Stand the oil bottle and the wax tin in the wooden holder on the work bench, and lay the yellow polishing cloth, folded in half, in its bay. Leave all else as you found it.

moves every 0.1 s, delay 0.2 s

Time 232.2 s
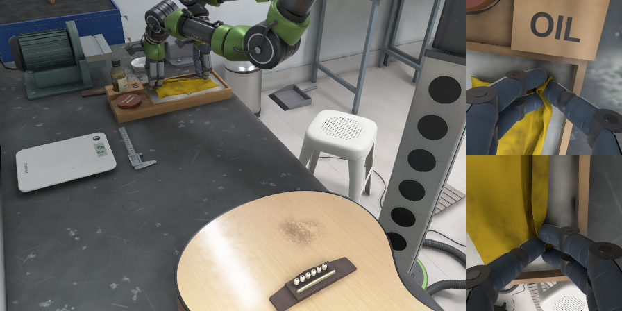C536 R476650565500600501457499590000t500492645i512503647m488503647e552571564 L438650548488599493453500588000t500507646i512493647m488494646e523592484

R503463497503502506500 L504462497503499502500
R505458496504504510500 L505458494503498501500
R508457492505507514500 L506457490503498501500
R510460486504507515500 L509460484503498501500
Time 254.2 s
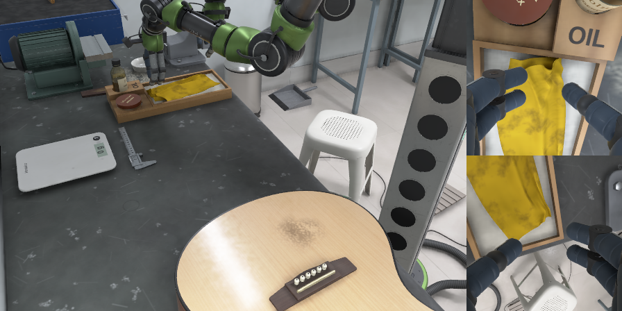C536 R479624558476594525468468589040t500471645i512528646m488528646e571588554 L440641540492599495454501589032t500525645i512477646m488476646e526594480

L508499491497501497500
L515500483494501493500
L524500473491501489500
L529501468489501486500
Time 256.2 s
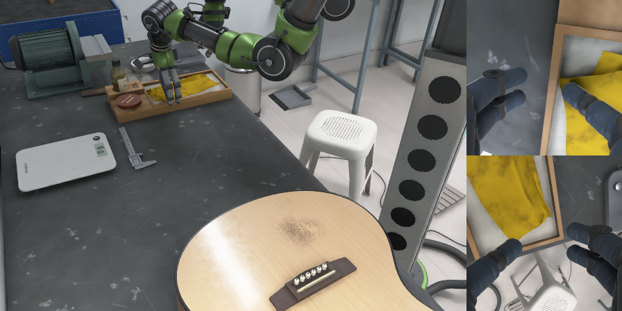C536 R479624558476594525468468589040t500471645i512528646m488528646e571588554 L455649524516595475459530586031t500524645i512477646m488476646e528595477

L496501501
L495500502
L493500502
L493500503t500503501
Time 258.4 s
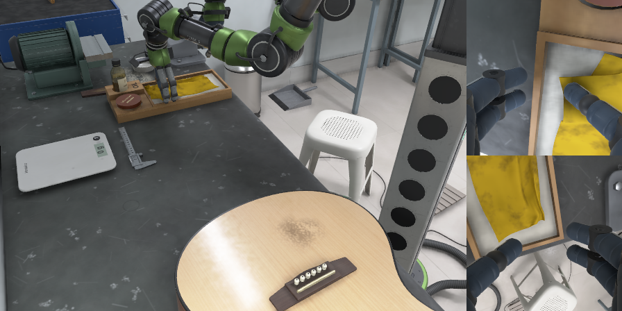C536 R479624558476594525468468589040t500471645i512528646m488528646e571588554 L453649526515596476458529586034t500528646i512477646m488476646e525594479

L492480512510500510500t500497499
L484485522513499513500
L477490531515499515500t500497499
L475494534514499515500
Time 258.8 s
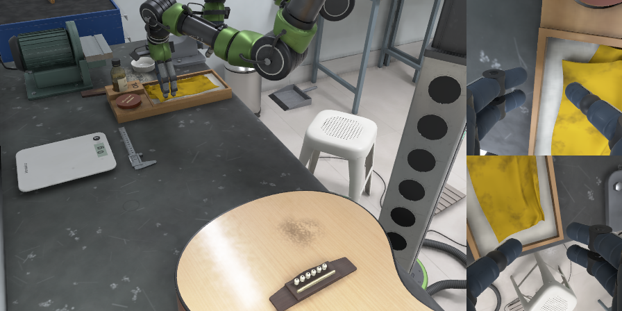C536 R479624558476594525468468589040t500471645i512528646m488528646e571588554 L451643529508598484456518588034t500527646i512477646m488476646e528595477

L479497529512499512500t500499500
L485498521509499509500
L493498511
hold
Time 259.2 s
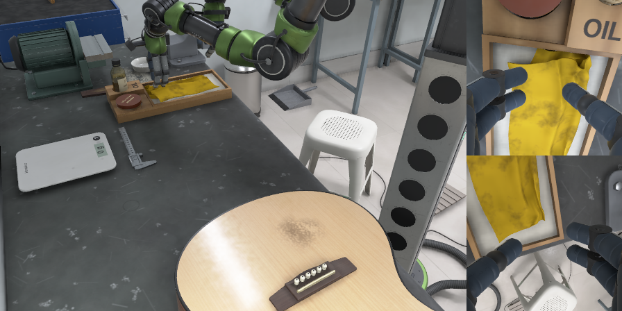C536 R479624558476594525468468589040t500471645i512528646m488528646e571588554 L442641540492600499454497589032t500525645i512477646m488476646e528595478

hold
hold
hold
L497505506501500501500
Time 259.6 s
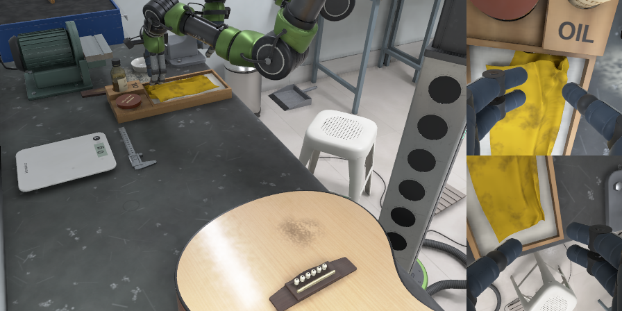C536 R479624558476594525468468589040t500471645i512528646m488528646e571588554 L441641542489599502454493588032t500525646i512477646m488476646e528595478

L493510511503499502500
L493516512
L495518509
L499517504
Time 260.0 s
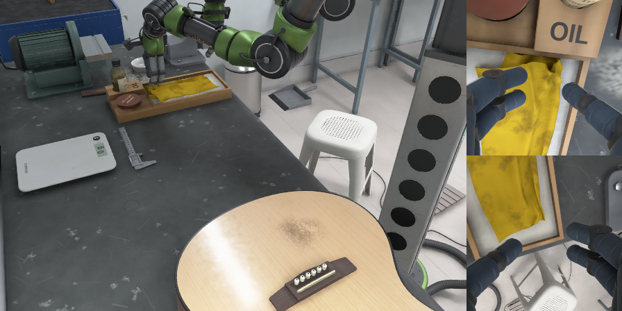C536 R479624558476594525468468589040t500471645i512528646m488528646e571588554 L438645545488599505453490588032t500525646i512477646m488476646e526594479

L500513502
L501507500
hold
hold
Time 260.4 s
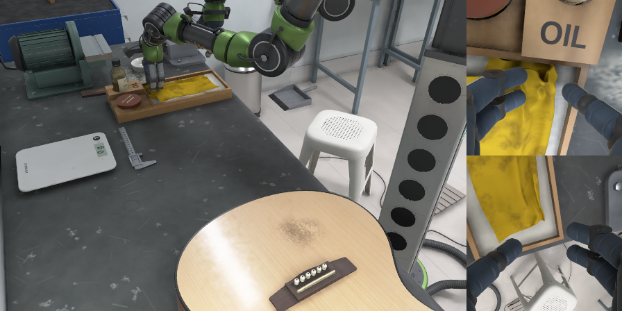C536 R479624558476594525468468589040t500471645i512528646m488528646e571588554 L438650546487599505453490588032t500525646i512477646m488476646e526594480

hold
L501500500500500498500t500495500i500505500m500505500
L501500500499500496500
L500500501498500495500t500495500
L500501501497500496500t500495500i500505500m500505500
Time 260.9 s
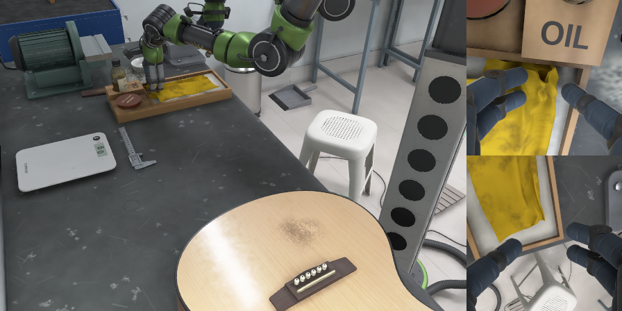C536 R479624558476594525468468589040t500471645i512528646m488528646e571588554 L438650546489599505453491588026t500522646i512479647m488479647e525593480

L501501501496500497500t500495500i500505500m500505500
L501500501t500495500m500505500
L501499502498500499500t500495500i500505500m500505500
Lt500495500i500505500m500505500
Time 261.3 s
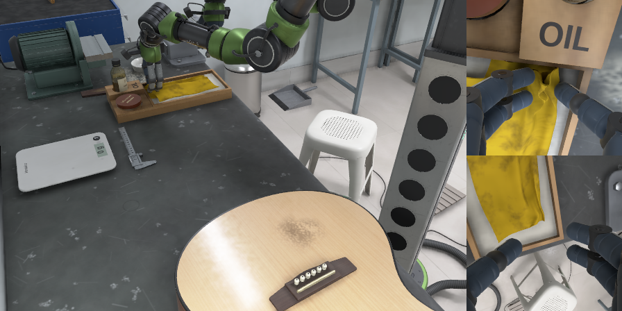C536 R479624558476594525468468589040t500471645i512528646m488528646e571588554 L438650546494600501453496588015t500516646i512485646m488484647e522592482

L501499501499500500500t500495500i500505500m500505500
Lt500495500i500505500m500505500
L501500501t500495500i500505500m500505500
Lt500495500i500505500m500505500
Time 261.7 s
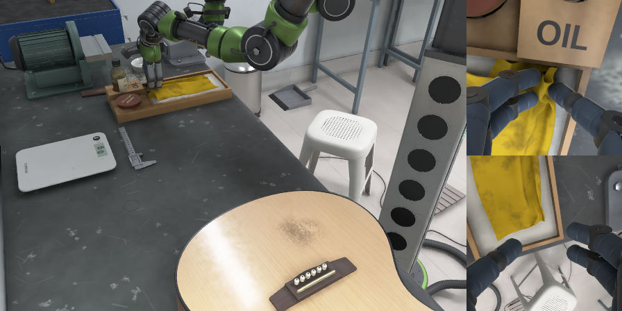C536 R479624558476594525468468589040t500471645i512528646m488528646e571588554 L438650546494600500453498588005t500511646i512490647m488489647e522591483

L500499501t500495500i500505500m500505500
L500499501t500494500i500505500m500505500
Lt500494500i500506500m500506500
Lt500498499i500507499m500507499
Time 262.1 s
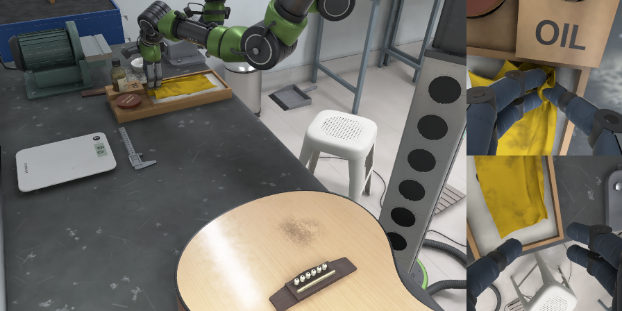C536 R479624558476594525468468589040t500471645i512528646m488528646e571588554 L437650547494600499453498588000t500507647i512493647m488493647e521591483

Lt500492497i500506498m500506498
Lt500483492i500513494m500513494
Lt500475487i500518491m500518491
Lt500474485i500520489m500520490
hold
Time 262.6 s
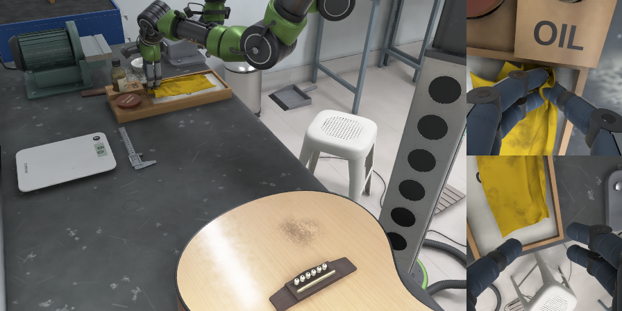C536 R479624558476594525468468589040t500471645i512528646m488528646e571588554 L437650547494600499453498588000t500507647i512495648m488494648e521591483

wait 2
L502495499
L503490499500500499500
L504484498501500498500
L506479496
L509474492502501498500
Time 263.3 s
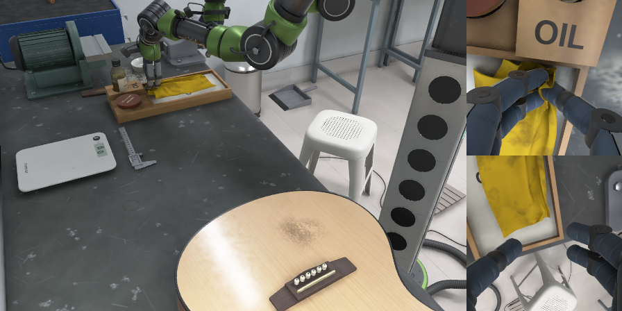C536 R479624558476594525468468589040t500471645i512528646m488528646e571588554 L438649546495600499453498588000t500506647i512495648m488494648e521591483

L513470488502501497500
L516469485502501496500
L519470484502500496500
L520472483502500497500
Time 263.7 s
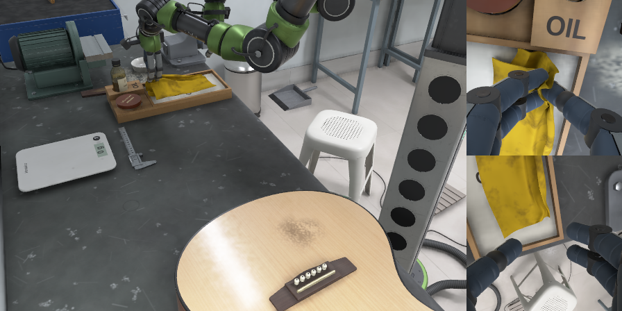C536 R479624558476594525468468589040t500471645i512528646m488528646e571588554 L441640544498600502453497588000t500506647i512495648m488494648e524593480

L521475483502501497500
L518480486502501497500
L514486490
L509492494
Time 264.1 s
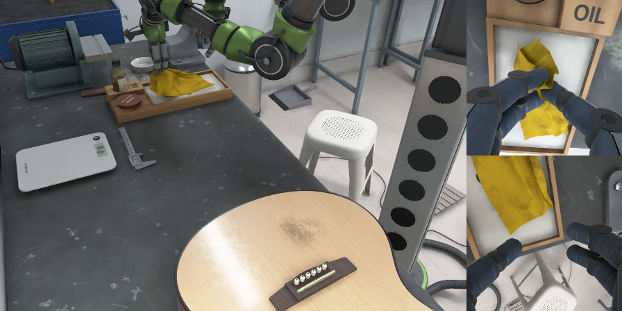C536 R479624558476594525468468589040t500471645i512528646m488528646e571588554 L448629537502600505454496589000t500506647i512495648m488494648e528595476

L505496497500500499500
hold
hold
hold
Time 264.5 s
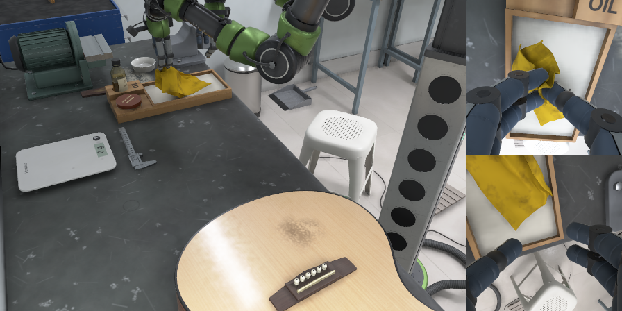C536 R479624558476594525468468589040t500471645i512528646m488528646e571588554 L450628536503600505454497589000t500506647i512495648m488494648e529596475

hold
hold
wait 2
L500503500
L500507499500500501500
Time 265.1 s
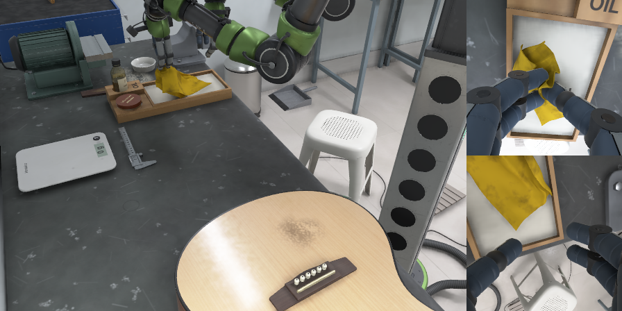C536 R479624558476594525468468589040t500471645i512528646m488528646e571588554 L450628536503600505454497589000t500506647i512495648m488494648e529596475

L498514498500500502500
L497520498500500503500
L495523499499500503500
L495523502499500503500
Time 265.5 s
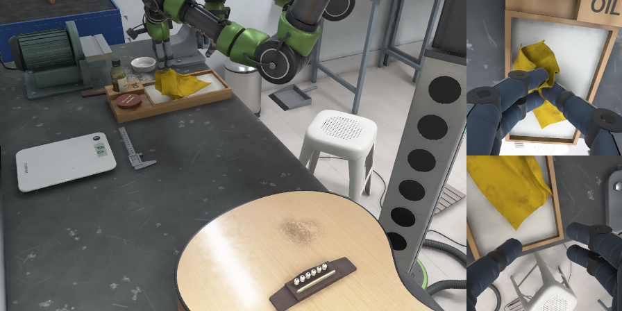C536 R479624558476594525468468589040t500471645i512528646m488528646e571588554 L449631535502600505454496589000t500506647i512495648m488494648e530596475

L495519504499500503500
L495514506500500503500
L497508504
hold
